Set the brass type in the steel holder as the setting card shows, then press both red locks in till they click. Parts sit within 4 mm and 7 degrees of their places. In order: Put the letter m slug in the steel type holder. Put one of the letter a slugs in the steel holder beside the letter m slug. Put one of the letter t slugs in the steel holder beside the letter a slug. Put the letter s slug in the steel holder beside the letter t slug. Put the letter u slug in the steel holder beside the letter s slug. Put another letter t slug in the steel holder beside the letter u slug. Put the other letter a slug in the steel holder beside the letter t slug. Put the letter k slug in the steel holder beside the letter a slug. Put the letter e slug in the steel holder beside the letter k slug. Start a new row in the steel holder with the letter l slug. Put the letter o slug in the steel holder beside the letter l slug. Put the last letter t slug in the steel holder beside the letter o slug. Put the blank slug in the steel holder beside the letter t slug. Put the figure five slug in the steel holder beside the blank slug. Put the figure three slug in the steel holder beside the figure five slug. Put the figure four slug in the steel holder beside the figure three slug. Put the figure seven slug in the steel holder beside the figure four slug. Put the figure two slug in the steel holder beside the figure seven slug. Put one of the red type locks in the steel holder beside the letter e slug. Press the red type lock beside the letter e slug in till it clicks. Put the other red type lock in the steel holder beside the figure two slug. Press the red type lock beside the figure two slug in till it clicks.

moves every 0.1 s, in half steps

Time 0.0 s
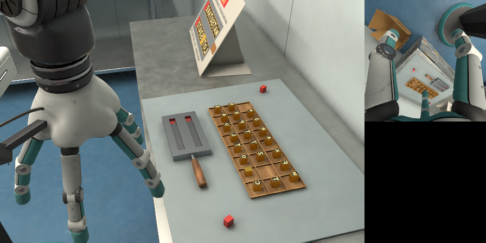C538 R466583329500600500497500600158t500410647i585472647m553573647r447573647l415472647e388475376

R497498500
Ri502499499l498499499
Ri510497495l490497495
Ri519494489l481494489
Ri518494489l482494489
Ri516495489l484495489
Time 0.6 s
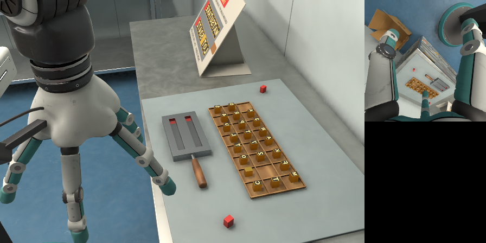C538 R466583329500600500497500600158t500410647i603466637m553573647r447573647l397466637e388475376

Ri512496491l488496491
hold
hold
R499500499500502500500
R499500499500514500500t500504500m498497500r502497500
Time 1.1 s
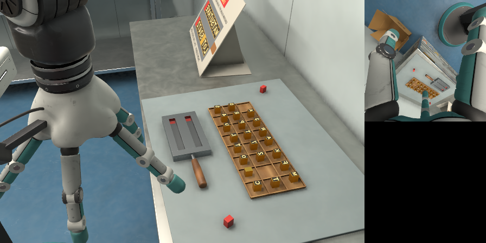C538 R466583329500600500499500600158t500410647i613463629m553573647r447573647l387463629e388475376

R497498500500530500500t500507500m496494500r504494500
R497498500500556500500t500510500m494492500r506492500
R499498501500576500500t500510500m494492500r506492500
R500498500499572499500t500509500m494492500r506492500
R499498499499558499500t500507500m494491500r506491500
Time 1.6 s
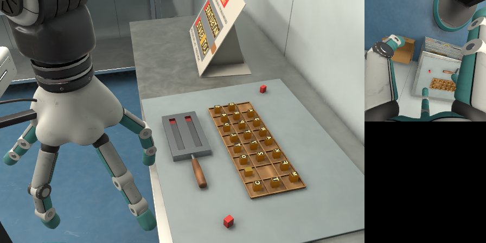C538 R466583329500600499553500585134t500425647i613463629m544561647r456561647l387463629e388475376

R497498500501534499500t500505500m494491500r506491500
R497500500501512499500t500505500m494491500r506491500
R497500500500504500500t500506500m494491500r507491500
Rt500507500m493491500r507491500
Rt500508500m493491500r507491500
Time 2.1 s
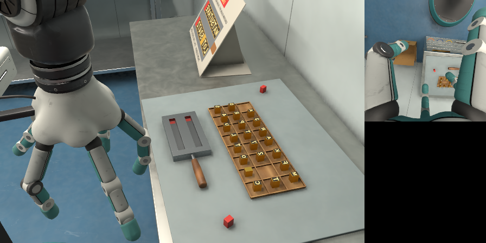C538 R466583329500600500562500578106t500434647i613463629m535547647r466547647l387463629e388475376

R499498499500498500500t500508500m493491500r507491500
Rt500508500m493491500r507491500
Rt500508500m493491500r507491500
Rt500509500m493490500r507490500 B506503504
Rt500510500m493490500r507490500 B517509510
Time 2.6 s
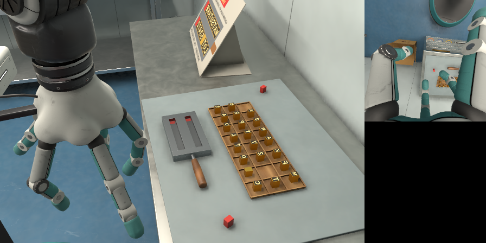C538 R468583330500600500561500579074t500447647i613463629m524534647r476534647l387463629e389475377

Rt500510500m493490500r507490500 B528516516
Rt500511500m493490500r507490500 B536521521
Rt500511499m493490499r507490499 B541524524
Rt500511499m493490499r507490499 B543525526
Rt500511500m496495500r504495500 B541524525
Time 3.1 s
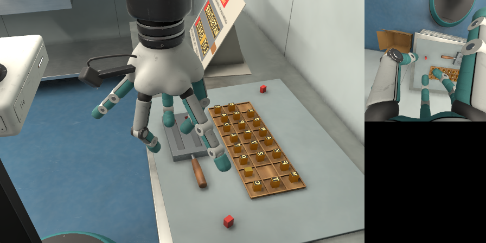C538 R494583355500600500554500584040t500464646i613463629m514520647r486520647l387463629e408475392

Rt500511500m497496500r503496500 B537521522
Rt500511500 B529516517
R494498497t500509500m499499500r501499500 B519511511
Rt500505497i499500501m495494497r504494497l501500501 B508505505
Rt500501500i500501500m499499500r501499500l500501500
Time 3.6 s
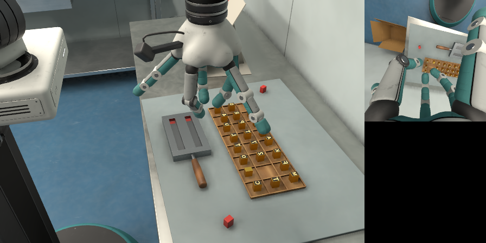C538 R506583369500600500550500587023t500478645i613463629m511515646r489515646l387463629e421475404

Rt500502500i500500499l500500499
Rt500505498i499500500m498497498r502497498l501500500
Rt500499501i502499498m501501501r499501501l498499498
Rt500499501m501501500r499501500
Rt500504498i502499498m498497498r502497498l498499498
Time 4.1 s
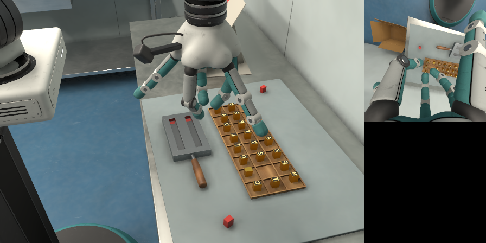C538 R506583368500600500550500587023t500478646i611464631m511515646r489515646l389464631e421475404

Rt500500501i503499497m501501501r499501501l497499497
Rt500501500m500499500r500499500
Rt500504499i501500499m498497499r502497499l500500499
Rt500500501i503499497m501502501r499502501l497499497
R497510500l496499496e500510500
R497526500l496499496e500526500
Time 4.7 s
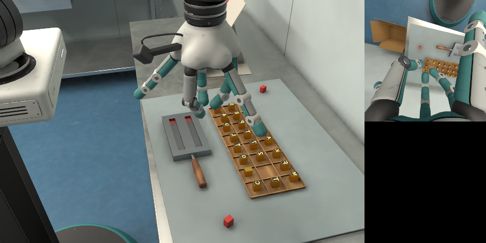C538 R506584368500600500550500587021t500481646i610464632m511515646r489515646l390464632e421476404

R499536499l496499496e500538500
R499532499i503499497l497499497e500538500
R499522499l498499498e499526501
Rl497499498
Rl496499496
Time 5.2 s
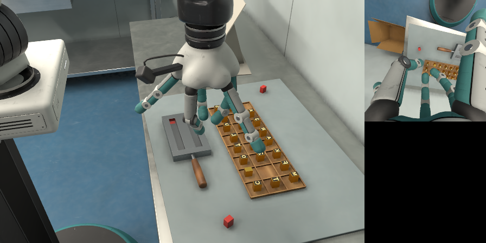C538 R506591368500600500550500587024t500480647i612464630m511516647r488516647l390464631e421484404

R497498500l498499498
hold
hold
R503502514
R510506532500498500500
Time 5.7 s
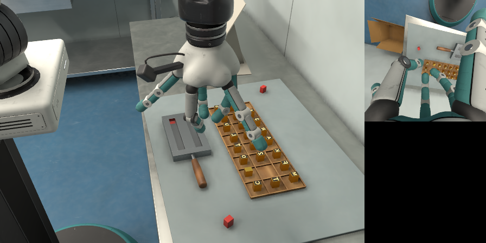C538 R507592370500600500550500587024t500480647i612464630m511516647r488516647l387463629e421484404

R522514561
R529520584500496500500
R535522601
R537524608501496499500
R538526610501494499500
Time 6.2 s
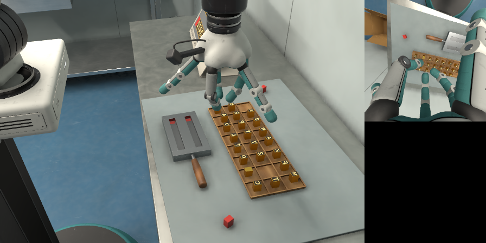C538 R516598396500600499546501589024t500480647i612464630m511516647r488516647l387463629e427485408

R538524610501494499500
R540524608503496500500
R540524608503496500500
R538524607501494499500
R534522600
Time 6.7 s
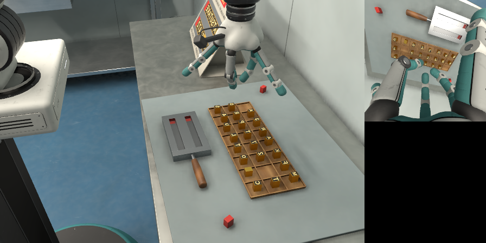C538 R528605426500600499542501591024t500480647i612464630m511516647r488516647l387463629e439490417

R526516576501496499500
R518510551
R507504524
R501500504
hold
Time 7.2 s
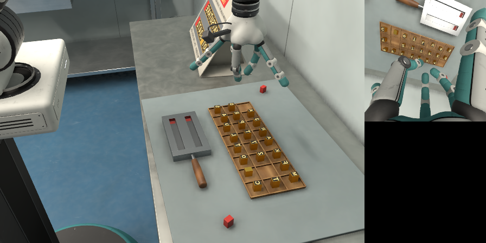C538 R532607436500600500541500591024t500480647i612464630m511516647r488516647l387463629e444493421

hold
hold
R499498499
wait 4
R496498496
hold
hold
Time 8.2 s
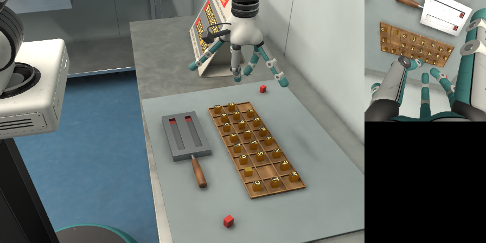C538 R531607436500600500541500591024t500480647i612464630m511516647r488516647l387463629e444493421

hold
R510502487500494500500
R522510474500484500500
R542522454500472500500
R561530437500460500500
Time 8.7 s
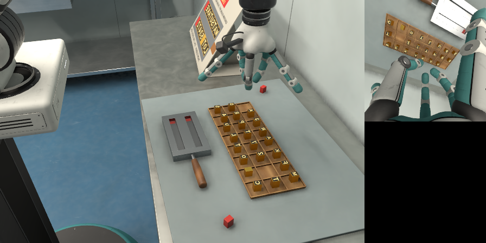C538 R539611429500600500525500597024t500480647i612464630m511516647r488516647l387463629e449496420

R575536425500452500500
R580538421500450500500
R574538424500450500500
R567534431500454497500
R550524448500466497500
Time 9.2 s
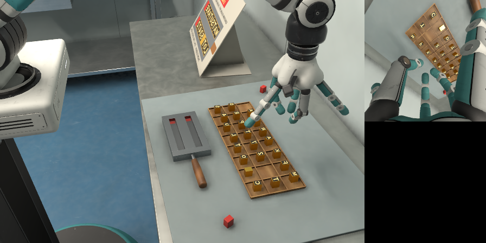C538 R559621409499600500481500598024t500480647i612463630m511516647r488516647l387463629e466512412

R531514466500480497500
R513504484499490499500
hold
R499498501
hold
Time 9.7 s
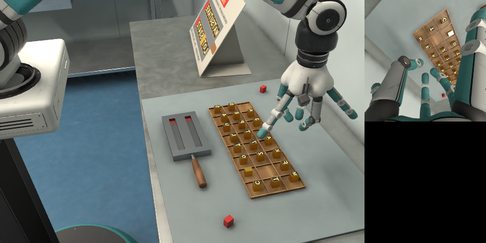C538 R562623406500600500474500597024t500480647i612464630m511516647r488516647l387463629e470516410

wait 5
R497498500
hold
hold
hold
R499504496501514499500
R498514490500532500500
R498526482497558500500
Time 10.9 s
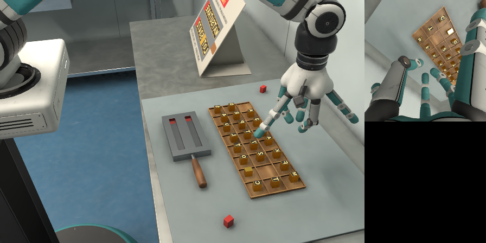C538 R562624406500600500486500599024t500480647i612464630m511516647r488516647l387463629e470517410

R498538476497582500500
R498544470497596500500
R500546469497602500500
R500548469497604500500
R497548469499604501500
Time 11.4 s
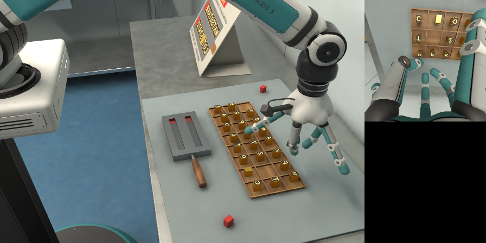C538 R562637398498600498569503572024t500480647i612463630m511516647r489516647l387463629e474524407

R498546473499588501500
R498544479499568501500
R497536489500542500500
R499526496500518500500
R499512499
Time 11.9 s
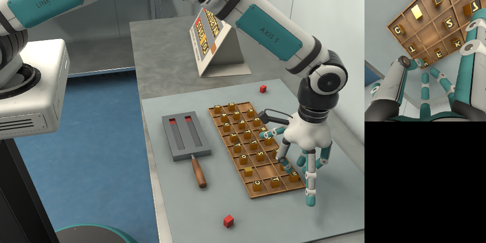C538 R562648393495600499597505525024t500480647i612463630m511516647r489516647l387463629e478532404

R497504500
hold
hold
hold
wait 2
R499506501
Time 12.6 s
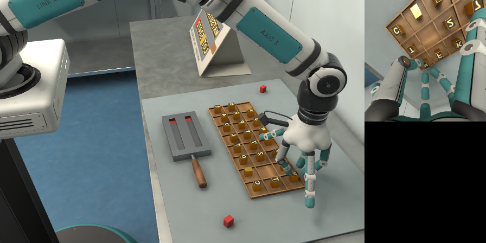C538 R562649393495600499597505526024t500480647i612463630m511516647r489516647l387463629e478532404

R499514501
R499518501
R499518501t500503500i501500499m499498500r501498500
R497514500t500506500m497495500r503495500
R499506499
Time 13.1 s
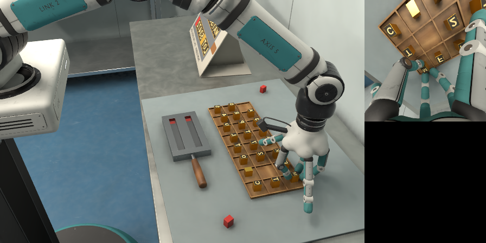C538 R562654394495600499597505526018t500483647i611464631m510514647r490514647l387463629e480535404

Rt500506500m497495500r503495500
R497500500t500503498m499498498r501499498l500501500
Ri501500499r501499498l501501501
Rl501501501
Ri500500499m499499499l503501503
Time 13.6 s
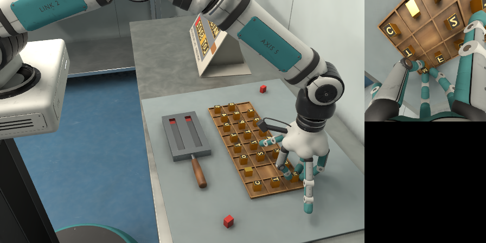C538 R562654394495600499597505526018t500484647i610465632m510514647r490514647l388464630e480535404

hold
R497488500
R497470500t500502499i502499498l500499500
R493450502
R486436506
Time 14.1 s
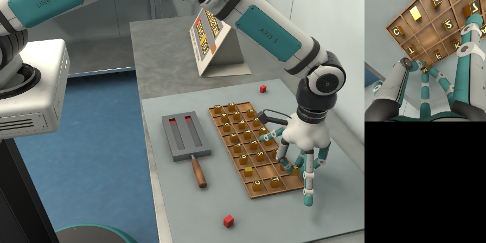C538 R561646394496600499597505526018t500484647i607465635m510514647r490514647l391464632e478531404

R465444516
R437470531
R414490542500502500500
R399496549
R392498554
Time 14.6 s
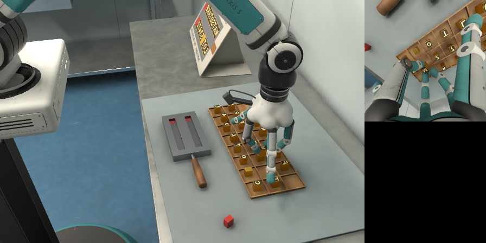C538 R540641405496600499597504525018t500484647i607465635m510514647r490514647l391464632e467513409

R390498552
R390498552
R392498554
R397498551
R410498544501502501500
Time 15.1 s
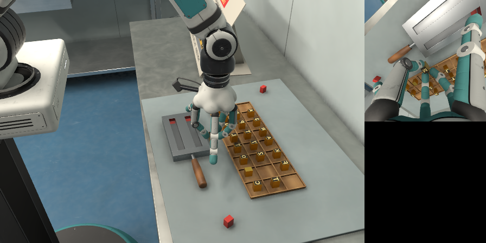C538 R511641420496600499597504525018t500484647i607465635m510514647r490514647l391464632e452498416

R434508531
R462522516
R483522506
R494514500
hold
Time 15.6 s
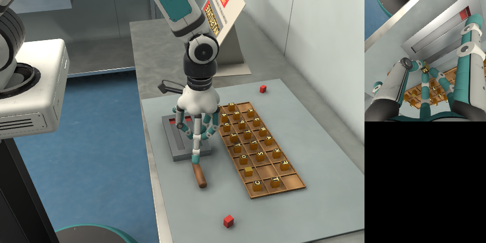C538 R504645424496600499597504524018t500484647i607465635m510514647r490514647l391464632e451497419

R499500499
R499498499
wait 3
R503500500
R507502501500498500500
R504504501
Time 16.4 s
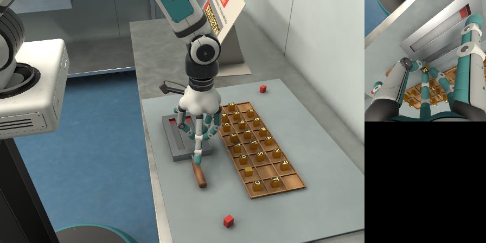C538 R505646424496600499597504525018t500484647i607465635m510514647r490514647l391464632e452498419

R500508500
R499512499
R497514497
R499514496
R499512496
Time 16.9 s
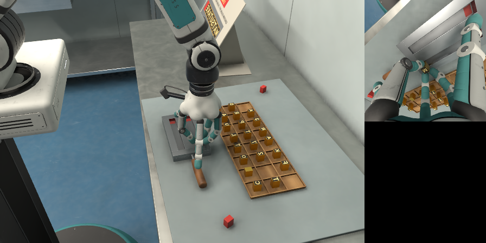C538 R505650424496600499597505525018t500484647i607465635m510514647r490514647l391464632e454500419

R499510496
R500510494
hold
hold
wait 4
R500500497
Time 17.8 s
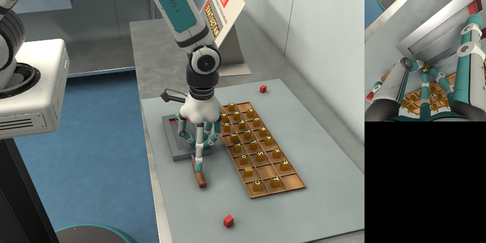C538 R505652424496600499597505525018t500483647i607465635m510514647r490514647l391464632e456501419

hold
hold
R500498497t500502499i503499498r500499500l499500500
Rt500501500i501500499m499500500
Rt500499500i499500500m501500500r500501500
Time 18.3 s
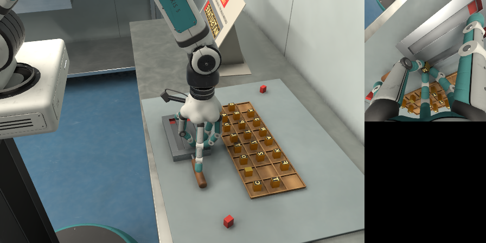C538 R505652423496600499597505525018t500483647i608465634m510514647r490514647l391464632e456502419

Ri499500501m501501500r500501500l500500501
R499498499t500499500r499501500l502500502
Rt500499500m501501500r499502500l501500501
Rt500498500m501502500r498502500
Rl499500499
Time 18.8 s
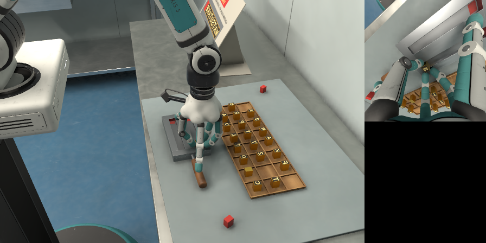C538 R505651423496600499597504525022t500481648i607465635m512515647r489516647l392464633e456502419

R499488499i501500500
R499470499t500499499i503499497l496499497
R501464501t500500499i504499496
R507470507500498500500l496499496
R527482524500494500500i506498494l497500497
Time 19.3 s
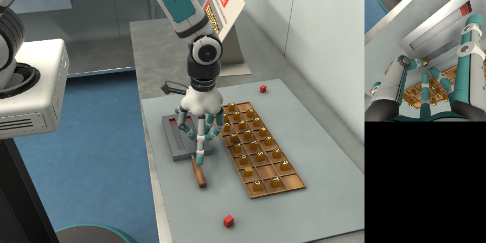C538 R506645424496600499597504525025t500480647i607465635m512516647r488517647l389463631e452498419

R552492545500490500500i506498495l498500498
R569498561500486500500
R580500572500484500500
R586498578500482500500
R587498579500482500500
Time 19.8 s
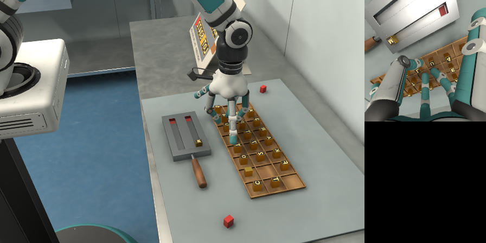C538 R526644442495600498592505538025t500480647i612463630m512516647r488517647l388463629e461508427

R583500575501484499500
R576502568501484499500
R560508553501488499500
R537518531501494499500
R517518514501496499500
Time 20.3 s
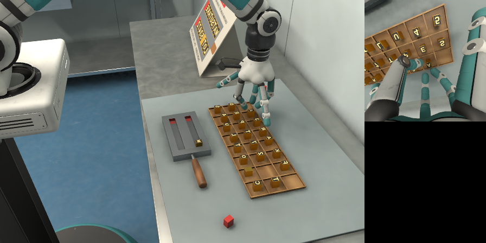C538 R545647458495600497587505549025t500480647i613463629m512516647r488517647l388463629e470522435

R504510504
R500504500
hold
hold
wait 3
R497504503500502500500
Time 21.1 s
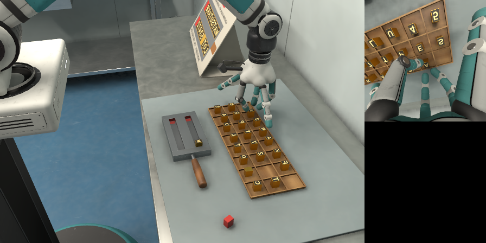C538 R546649459496600498586505550025t500480647i613463629m512516647r488517647l388463629e471524436

R496512507500504500500
R497518506
R499518501t500502500m498498500r501498500
R497514497t500505500m496496500r503495500
R499506496m496496500
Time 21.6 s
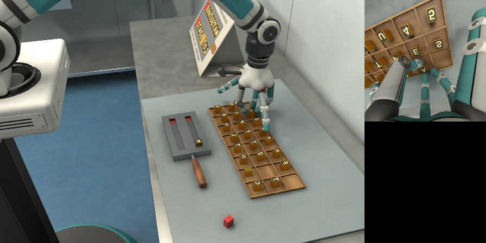C538 R546653460496600498587505549021t500482647i613463629m511515647r489515647l388463629e472527437

Rt500505500m496495500r504495500
R499498499t500501499m499498499r501498499
Rt500501499i499500501l501501502
Rl503501503
R499496499i498501502
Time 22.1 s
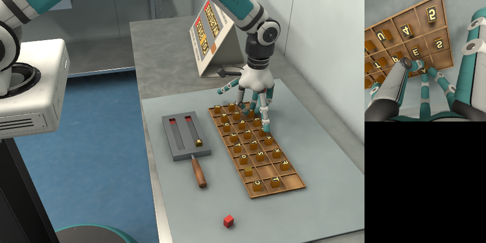C538 R546654460496600498587505549016t500483647i612463630m509512647r490513647l388464630e473527437

R497478497
R497458497
R491442492t500502499l502500501
R480440483
R457458464
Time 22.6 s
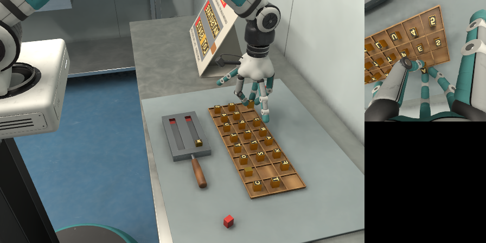C538 R544643459496600498587505549016t500483647i611464631m509512646r490513647l392465633e468519435

R433482446
R416496435
R407498429500498500500
R403498425
R404498426
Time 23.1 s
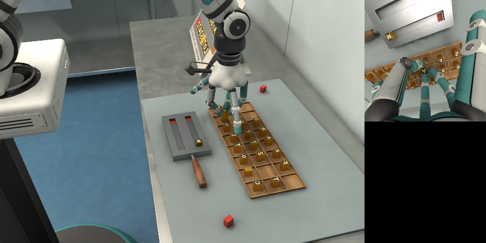C538 R521641442497600498587504549016t500483647i611464631m509512646r490513647l392465633e456503427

R411498433
R426500442
R450512460
R473522479
R489518492
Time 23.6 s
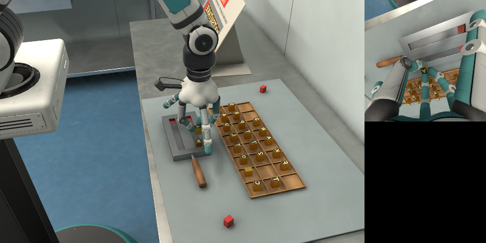C538 R504644429496600498587504549016t500483647i611464631m509512646r490513647l392464633e449497421

R496510496
hold
hold
hold
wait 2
R501500499
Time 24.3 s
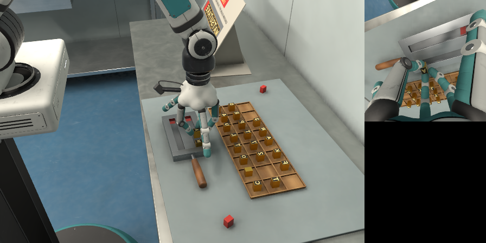C538 R503645429496600498587505549016t500483647i611464631m509512646r490513647l392464633e450497421

R501502499500498500500
R500506497
R500510497
R500512494
R498512493
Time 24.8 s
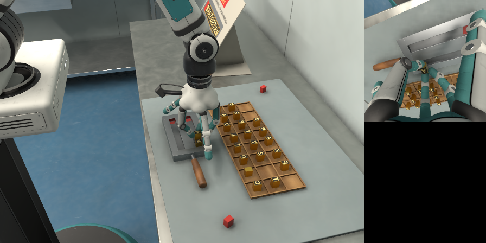C538 R504648428496600497586505550016t500483647i611464631m509512646r490513647l392464633e452499421

R499512496
R500514497
R499512499
R497510497
hold
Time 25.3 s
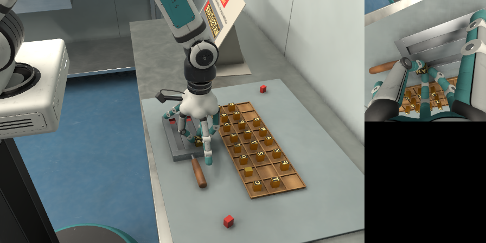C538 R504651428496600497586505550016t500483647i611464631m509512646r490513647l392464633e455501422

hold
hold
Rt500501500r501499500
R499498499t500499500r500499500
Rm500501500r500501500
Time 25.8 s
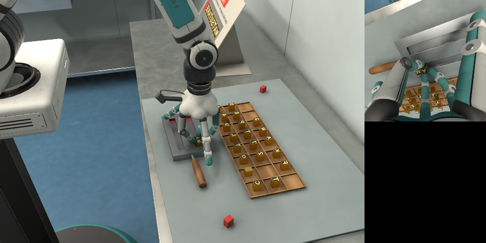C538 R504651428496600498586505550016t500483647i611464631m509512646r490513647l392464633e455501422

Rm501501500r499501500
Rt500499500m501502500r499502500
Rt500498500m501502500
Rt500497500m502502500r498503500
Rt500498500
hold
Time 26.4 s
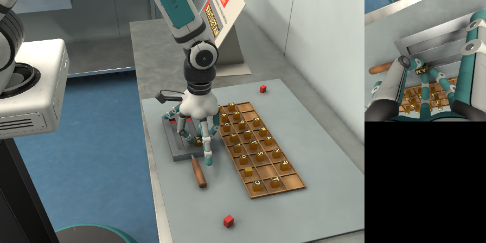C538 R504651428496600497586505550023t500479647i611464631m511514646r489516647l392464633e455501422

Ri501500499m501502500l498500499
hold
hold
R499480499
R500462497
R507464496l499499499
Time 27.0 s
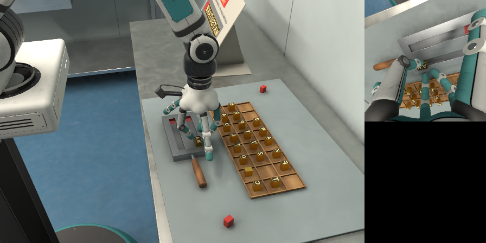C538 R504646428496600498586505550025t500479647i612464630m512516646r488517647l390464632e452499421

R523476491500502500500i501499499l498499498
R551488485500506500500l498499498
R577496478500508500500
R592500472500510500500l499500499
R592504472501510499500l499500499
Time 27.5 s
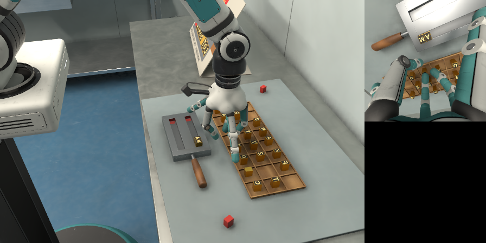C538 R523645423496600498590505544025t500479647i613463629m512516646r488517647l388463630e458504419

R566512478501506499500
R538518487500504500500
R517516494r500499500
R503508497
R499502499
